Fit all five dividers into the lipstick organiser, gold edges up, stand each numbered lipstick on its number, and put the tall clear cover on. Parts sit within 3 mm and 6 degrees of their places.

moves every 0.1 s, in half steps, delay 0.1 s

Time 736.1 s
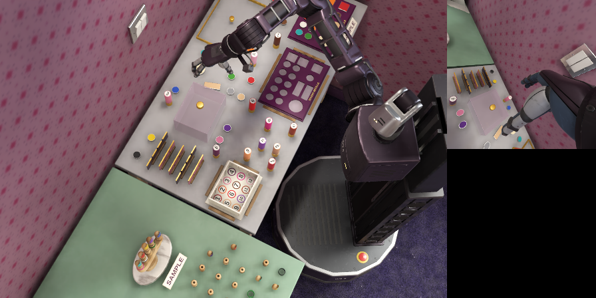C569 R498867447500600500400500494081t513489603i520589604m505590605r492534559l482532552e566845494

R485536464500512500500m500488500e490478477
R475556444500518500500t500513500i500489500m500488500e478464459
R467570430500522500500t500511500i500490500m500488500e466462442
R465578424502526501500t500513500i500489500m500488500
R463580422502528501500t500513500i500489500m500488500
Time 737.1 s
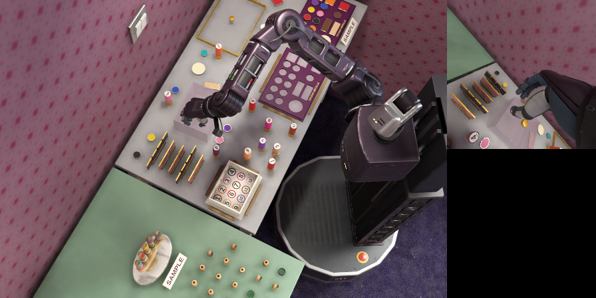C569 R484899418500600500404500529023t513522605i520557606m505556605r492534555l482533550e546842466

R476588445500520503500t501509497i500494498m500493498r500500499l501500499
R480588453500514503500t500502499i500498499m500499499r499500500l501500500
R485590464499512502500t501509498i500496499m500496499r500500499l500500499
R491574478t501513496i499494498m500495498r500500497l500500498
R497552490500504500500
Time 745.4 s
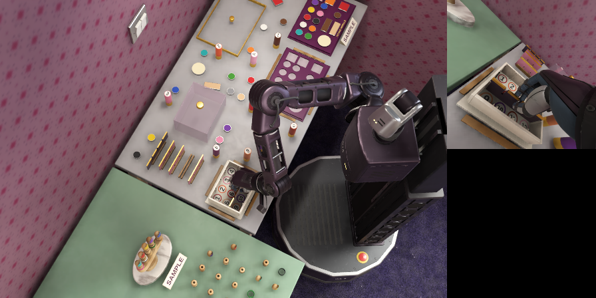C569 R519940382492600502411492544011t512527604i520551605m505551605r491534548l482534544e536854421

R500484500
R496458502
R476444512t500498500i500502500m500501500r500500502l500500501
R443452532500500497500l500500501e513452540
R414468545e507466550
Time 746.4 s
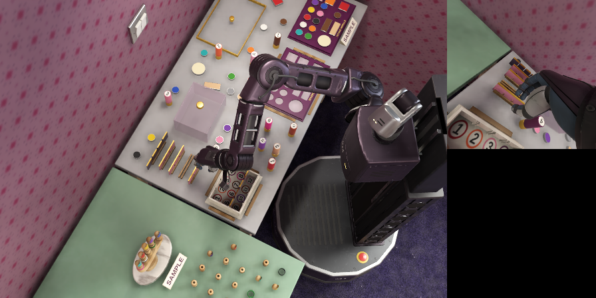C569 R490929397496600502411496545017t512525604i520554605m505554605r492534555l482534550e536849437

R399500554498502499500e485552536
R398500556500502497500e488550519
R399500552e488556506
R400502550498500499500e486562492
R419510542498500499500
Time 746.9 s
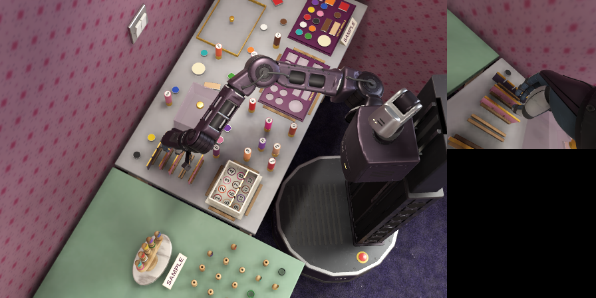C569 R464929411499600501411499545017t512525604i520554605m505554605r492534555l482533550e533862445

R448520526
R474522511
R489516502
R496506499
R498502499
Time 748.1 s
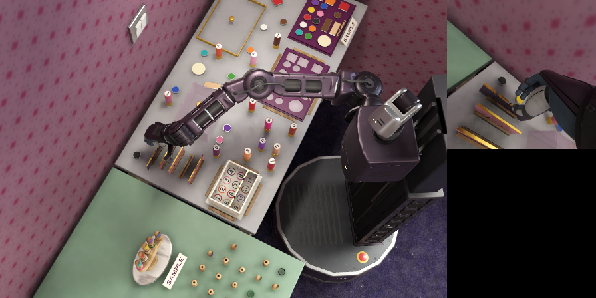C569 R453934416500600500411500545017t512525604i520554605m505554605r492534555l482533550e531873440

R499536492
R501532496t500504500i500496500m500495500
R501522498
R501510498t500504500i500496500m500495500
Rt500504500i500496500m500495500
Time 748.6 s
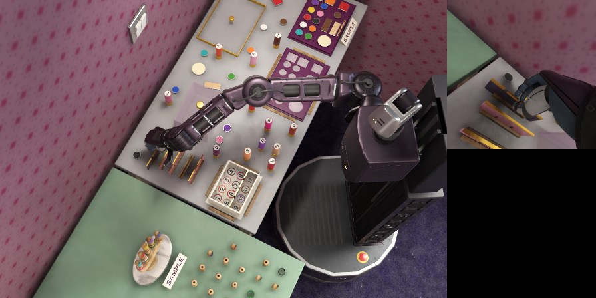C569 R452942415500600500411500545010t512528604i520551605m505550605r492534555l482533550e531878437

Rt500504500i500496500m500495500
Rt500504500i500495500m500495500
Rt500504500i500495500m500496500
Rt500499500i500495500m500500499
R502488497t501504498i500499499m500497498l500500499
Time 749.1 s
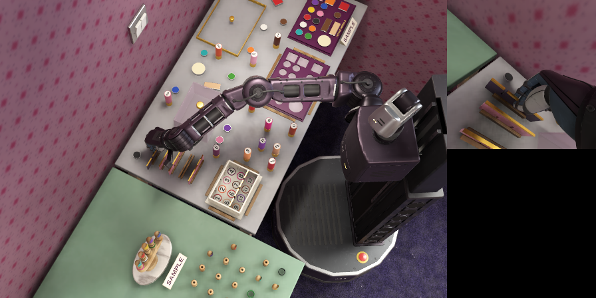C569 R452942415500600500411500545001t512531605i520545606m505544606r492534555l482533550e531879437

R502466497t501510496i499498498m500495497r500500498l500500498
R503438500t502516494i498496497m500493497l501500498
R504410498r500500498l501501498
R521406488t501513496i499494498r500500498l501501498
R550416473m499493496r500500498l501500498
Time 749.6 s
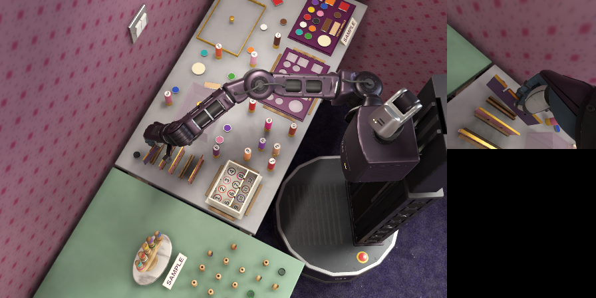C569 R453928415499600500411499545000t513534604i519545605m506544605r492534553l482533548e531872439

R580440460499500502500r500500498l500500498
R598466453t501512495r500500498l500500498
R604488448498500503500
R605496446499502504500r500500498l500500498e516450499
R605498446e517446480
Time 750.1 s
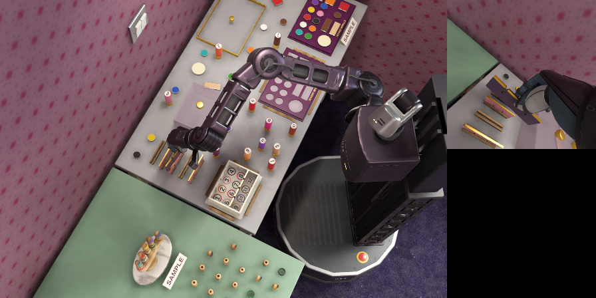C569 R474918405497600499411497545000t513533604i520545605m506544605r492534550l482533545e535855447

R608500446499502502500e515454474
R605502446499500502500r500501498l500501499e516456465
R605506446499500502500e518456453
R601516448499502502500e518460439
R590532453499502502500e514476431
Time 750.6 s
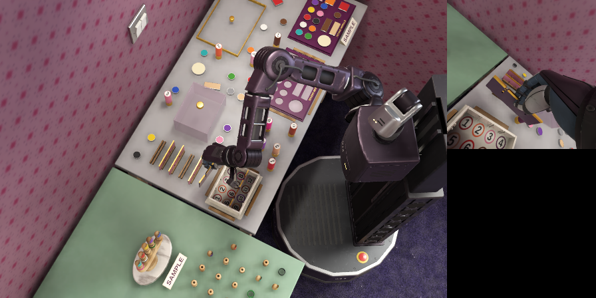C569 R500918392493600498411495546000t513533604i520545605m506543605r492535548l482534543e539843440

R569542464e506496442
R537542480500500500500
R515534494
R506522499
R504510498
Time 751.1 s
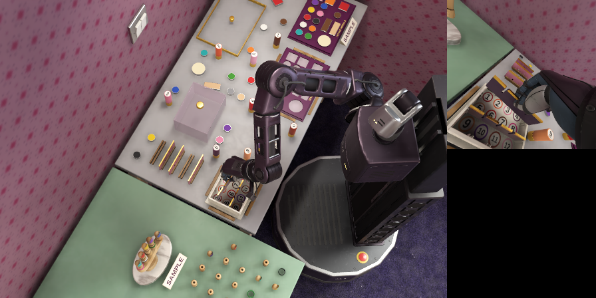C569 R512927386492600498412494547000t513533604i520545605m506543605r492535548l482534543e540842428

R502504497
hold
hold
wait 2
R503500500502498501500
R503500500503494502500
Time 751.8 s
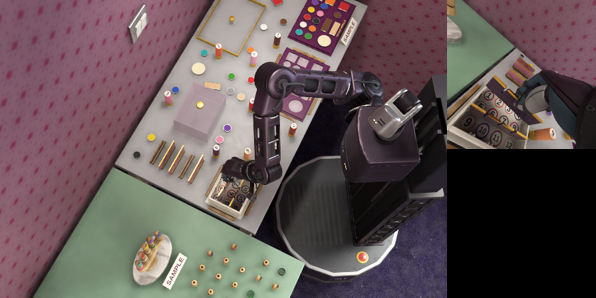C569 R512928386493600498412495547000t513533604i520545605m506543605r492535548l482534543e540843428

R502500501503492502500
R500500500503492502500
R500500500502492501500
R503502500502492501500
R503500500503492502500
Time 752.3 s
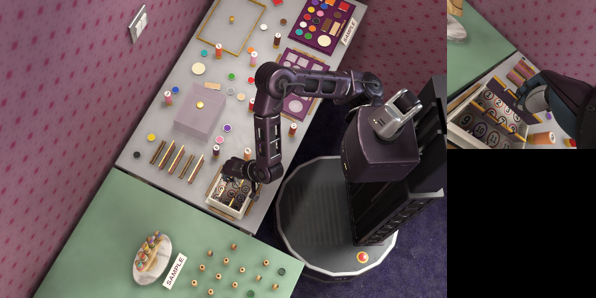C569 R512929386491600500409492541000t513533604i520545605m506543605r492535548l482534543e540843428

R503502500503494502500
R501502498502496501500
R501506498
R501510498
R503512500
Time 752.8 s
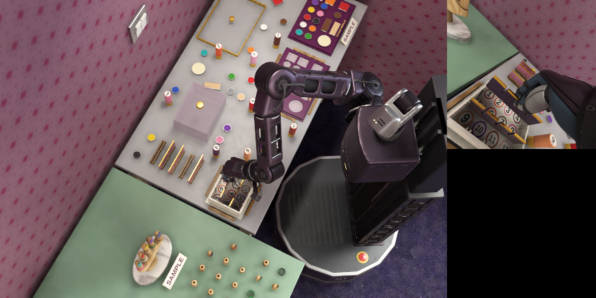C569 R512930386490600501407491537000t513533604i520545605m506543605r492535548l482534543e540843428

R503510502
R504506505
R502506501503500500500
R500508497507500498500e494514495
R499512494508500496500i498495498m498492496r500501499l500501499e490522497
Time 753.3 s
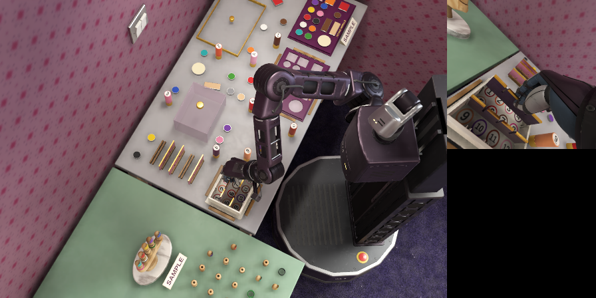C569 R512932387490600502407490537000t513533604i520545605m506543605r492535548l482534543e539845427

R501512496507500498500e490524500
R501508498
R501502498
hold
hold
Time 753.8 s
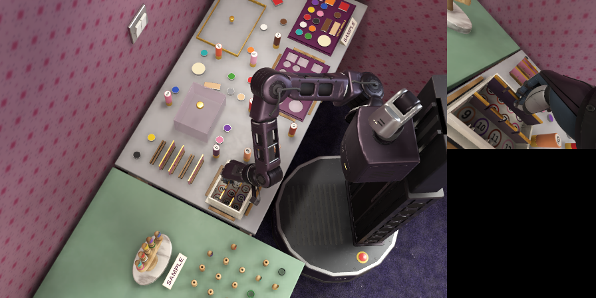C569 R512934386492600506407490536000t513533604i519545605m504543605r492536547l482535542e537849427

R501510498
R501522498
R501526498
R501524498e488528506
R503518500e490524507
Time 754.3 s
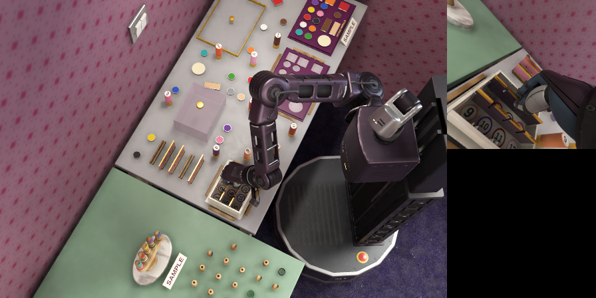C569 R512938386492600506407490536000t513533604i519545605m504543605r492536547l482535542e536851426

R500510500t501509497i499496498m500495497e495512504
R500502500500500500500t500503499i500498499m500498499
Rt500499500i500501500m500501500
Rt500497500i500503500m500503500
Rt500495500i500505500m500505500
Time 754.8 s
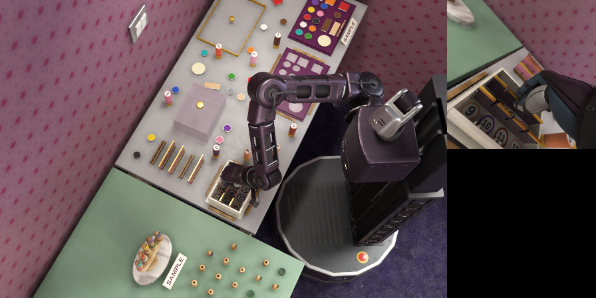C569 R512940386492600505407491536001t512532604i519546605m504544605r492536547l482535542e535855426

Rt500493500i500506500m500508500r500500503l500499503
Rt500496500r500499503l500499502
Rm501504500r500498506l501498505
Rr500500504l500499502
Rr500500503l501498503
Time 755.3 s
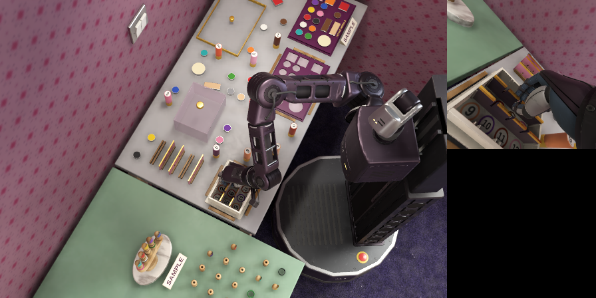C569 R512940386492600505407491536014t512526604i519552605m505553605r492534551l482533546e535855426

Rr500500502l501499502
hold
Rr500500502l500500501
Rl500500501
Rr500500501
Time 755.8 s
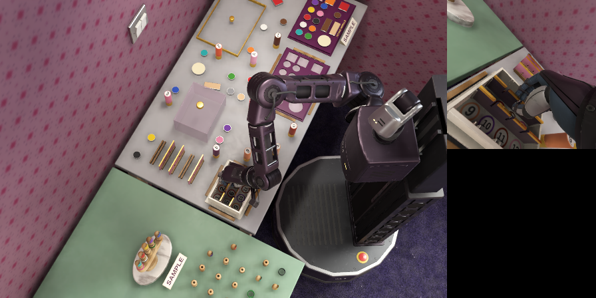C569 R512940386492600505407491536014t512526604i519552605m505553605r492534555l482532549e535855426

hold
Rl500501501
hold
hold
R501476498e510474497
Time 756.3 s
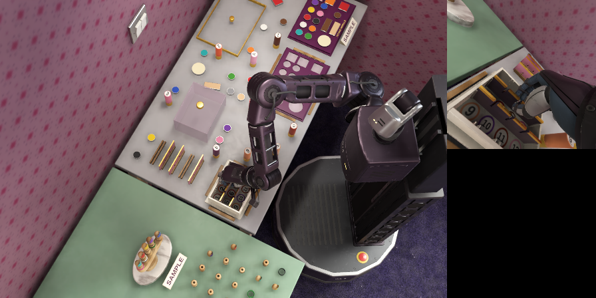C569 R512940386492600505407491536014t512526604i519552605m505553605r492534555l482533550e535855426

R496456502t500498500i500502500m500501500e514458505
R474454515500504497500e510464527
R446464529496506495500m500501500e502482547
R424478541495508494500e497498550
R419492544495508494500
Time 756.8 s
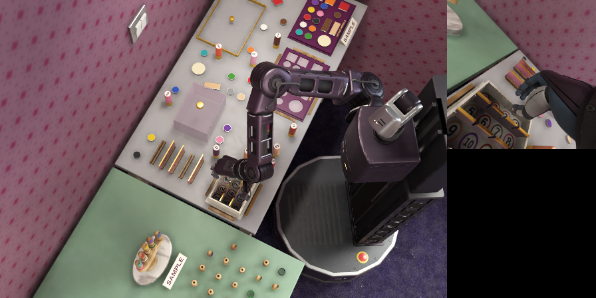C569 R504931390495600504408493539017t512524604i519554605m505554605r492534555l482533550e537848431

R420500543495508494500
R426502539495508496500e488538543
R447508528497506498500e489538532
R468514519
R485512506
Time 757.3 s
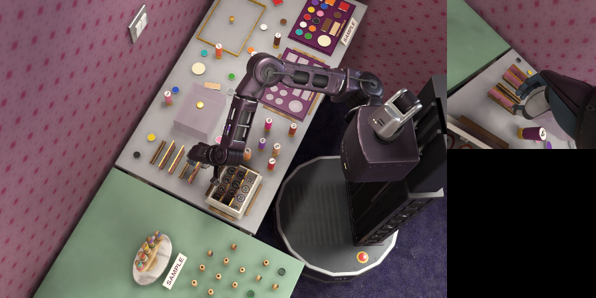C569 R487933399500600500411500545017t512524604i519554605m505554605r492534555l482533550e534854442

R494506501
R498504499500502500500
hold
hold
hold
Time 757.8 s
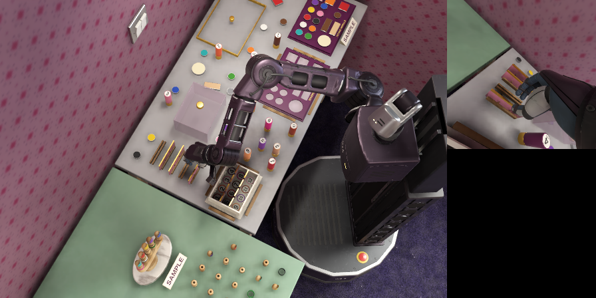C569 R485934400500600500411500546017t512524604i519554605m505554605r492534555l482533550e534857442

hold
R501512496
R499528492499498502500e492530501
R500534493e490542507
R501530498t500504500i500496500m500495500
R501522498
R501512498500500500500i500496500m500495500
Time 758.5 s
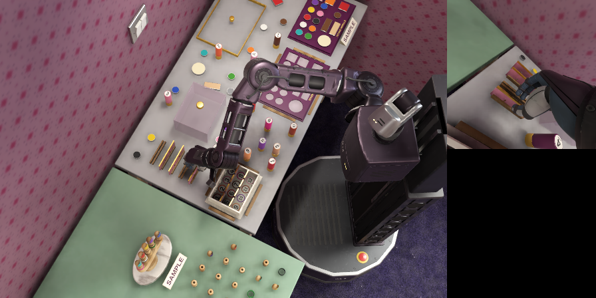C569 R484940399499600500411500545016t512525604i519554605m505553605r492534555l482533550e532863442

Rt500503500i500496500m500495500
Ri500496500m500495500
Rt500503500i500496500m500495500
Rt500503501i500495500m500496500
Rt500503500i500495500m500497500
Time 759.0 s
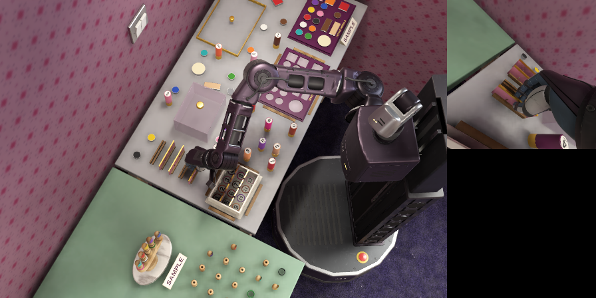C569 R484942399500600500411500545004t512530604i520547605m505545605r492534555l482533550e532864442

Rt501500500i500497500m500499499
Rt501506498i500499499m499496498l500500499
R503488500t501512496i499497498m499494497r500500497l500500498
R503466500t501515494i499496497m499493496
R501436498i499495498l501500498
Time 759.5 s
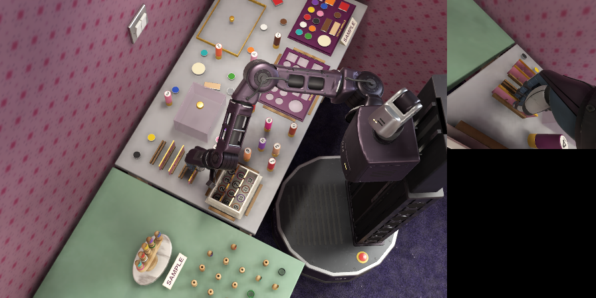C569 R484941399500600500411500545000t513531604i520544605m505543605r492534555l482533549e532864442

R501410498i499494498m500491496r499500498l501500498
R507404498500496500500m500492496r499500498
R515416496500486500500i498493497r500500498l500500498
R522444494499474502500r500500498l500500498
R529474492499466502500
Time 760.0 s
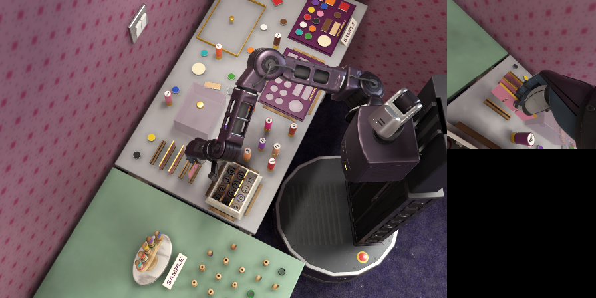C569 R486922399499600500409500541000t513532604i520544605m506543605r492534551l482533546e536852446

R532494491499462502500r500500498l500500498
R532500491499460502500
R533500492499462502500
R533500492499462502500
R534498491499460502500i499494498r500501499l500501499
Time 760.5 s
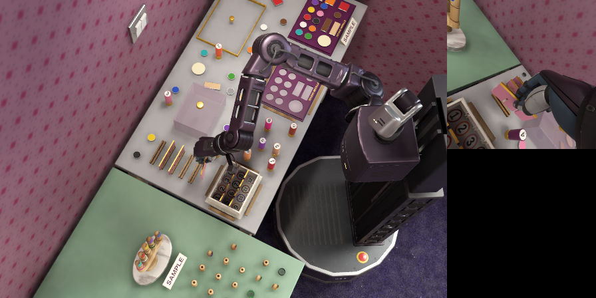C569 R493918397498600498401498510000t513532604i520544605m506543605r492534548l482533544e538849456

R532498491497460500500
R532498491497460500500e513496532
R532500491497462500500
R532500491499462502500r499501499l500501500
R532500491497462500500
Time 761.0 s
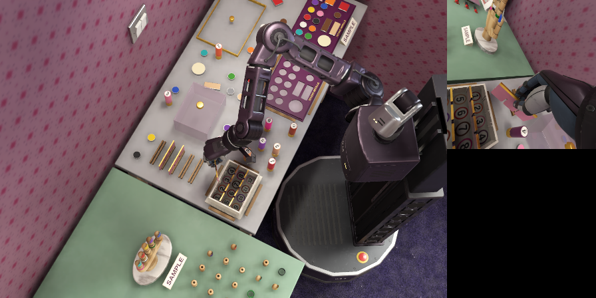C569 R501918396498600495403497475000t513532604i520544605m506543605r492535548l482534543e541848464

R533500492497460500500
R533498492497460500500
R532498491497462500500
R532500491498462499500
R532500491498462499500
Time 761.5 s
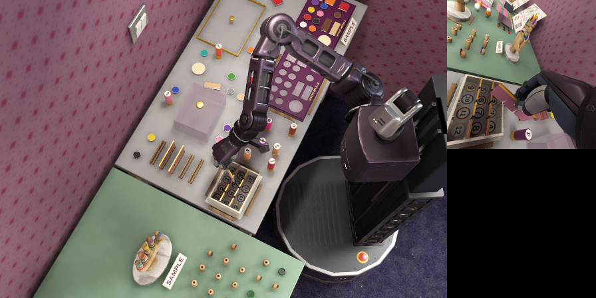C569 R509918394499600493417495444000t513532604i520544605m506543605r491536547l481535543e544849471

R532500491497460500500e511488508
R532504491497460500500e508492506
R532516491498462499500e500514510
R525526494498470499500e493528510
R515536496498480499500e489532504
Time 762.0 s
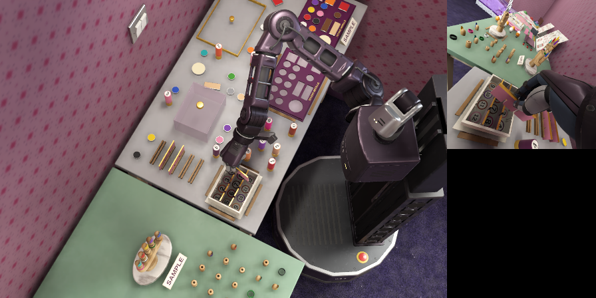C569 R517920392502600491441494419000t513532604i520544605m506543605r491536547l481535543e546849473

R508532496500490500500
R505522496
R502512497
R501504498500500500500
R501502498
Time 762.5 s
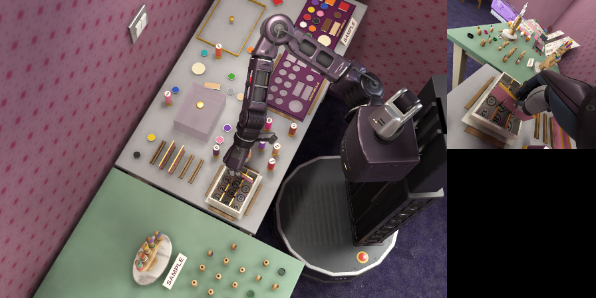C569 R519926391504600491449494414000t513532604i520544605m506543605r491536547l481535543e544855474

hold
hold
hold
R503498500498492503500
R503496500494486508500
R503496500493484510500
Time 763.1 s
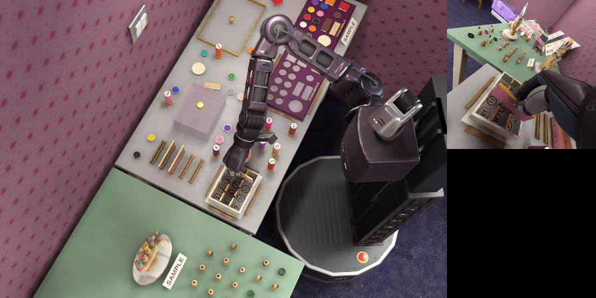C569 R519927391503599491451493413000t513532604i520544605m506543605r491536547l481535543e544855474

R503498500495488506500
R503498500498492503500
R501498498499496502500
R501498498499498502500
hold
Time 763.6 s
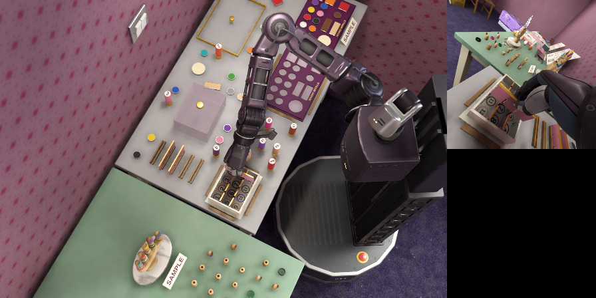C569 R519926392499599487460487409000t513532604i520544605m506543605r491536547l481535543e545855476

hold
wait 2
R504504498500498500500
R504508498498498499500
R504514498
R501520498
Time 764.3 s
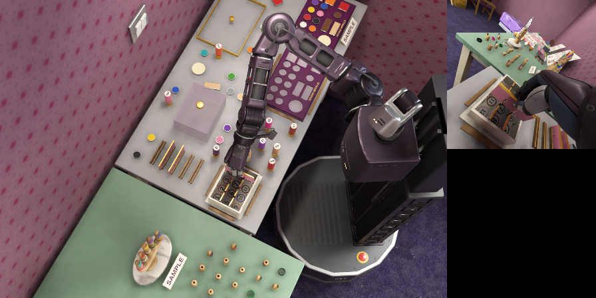C569 R519927392499599486461487409000t513532604i520544605m506543605r491536547l481535543e544855476

R501518498
R501514498
R498508499
R497506500
R501506498504500505500
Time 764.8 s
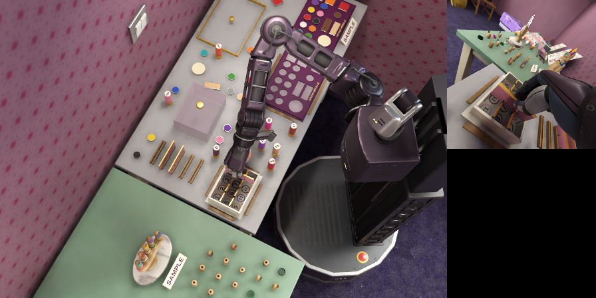C569 R519931392500599485461486409000t513532604i520544605m506543605r491536547l481535543e543859476

R505508496506500509500
R508512496504500511500
R505512496504500508500
R504508498
R502502497
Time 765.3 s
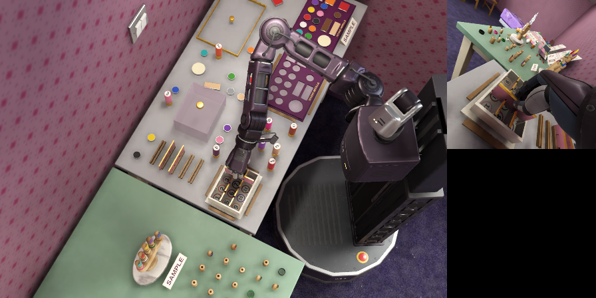C569 R520933392494599489462487409000t513532604i520544605m506543605r491536547l481535543e543864477

hold
hold
R501500498
hold
hold
R501500498
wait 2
R501512498
R501522498
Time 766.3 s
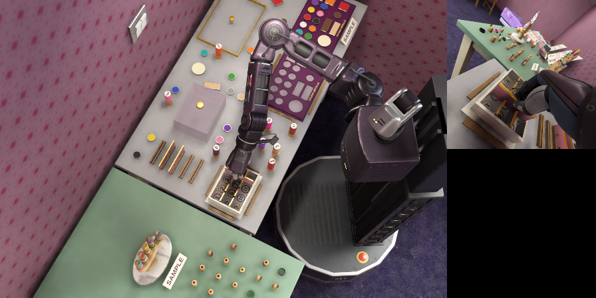C569 R520934391493599489462487408000t513532604i520544605m506543605r491536547l481535543e543865477

R501526498m498491495
R501522498
R501516498
R501510498t500509497i499496498m500494497
Rt500503499i500499499m500498499
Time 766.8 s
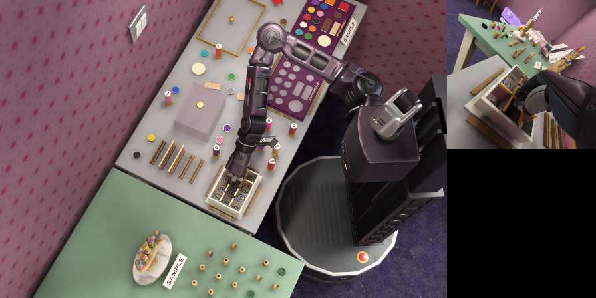C569 R520939391493599489462487408000t513532604i520544605m504542605r491536547l481535543e542870477

Rt500499500i500501500m500501500
R501502498t500497500i500503500m500504500
Rt500495500i500505500m500505500
R501500498t500493500i500508500m501510500r500500503l501498502
Rt500497500m501507500r500499503l500499502
Rr500498506l501498505
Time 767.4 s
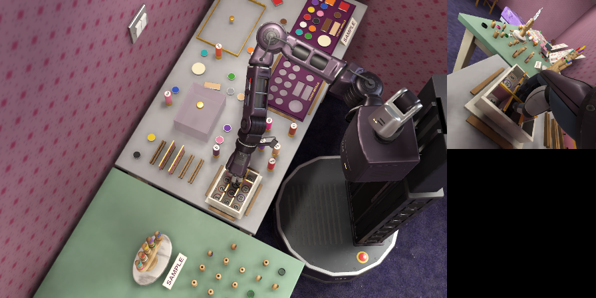C569 R520940391493599489462487409009t512527604i520549605m504548605r491536547l482535543e542871477

R500484500500502500500i500501500r500500504
R497458500500504500500r500500503l500500502
R488448503500514500500t500499500i500501500m500502500r500500502l500500501e509458504
R475460506503526500500l500500501
R463478510503536500500
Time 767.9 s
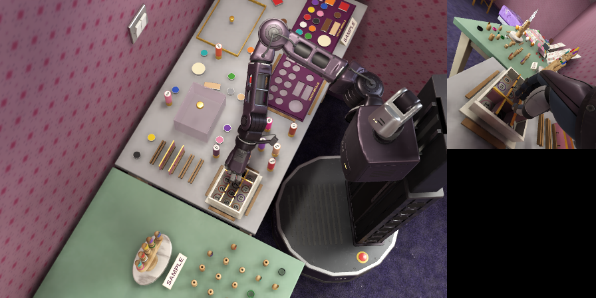C569 R518933392493599489458487410015t513526604i520553605m505553605r491534553l482533548e543866477

R457492510501540498500r500500501l501500501
R456498512501540498500t500500501r500500501l501500501
R459500512504540498500
R459498512504540498500l500500501
R459498512501540498500
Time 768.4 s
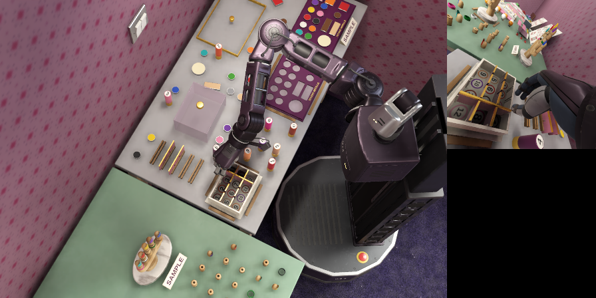C569 R508931395492599494430490429017t512525605i520554605m505554605r491534555l482533550e542867477

R459498512501538498500
R459500512501538498500
R459500512502540497500
R459500512502540497500
R459498512501540498500
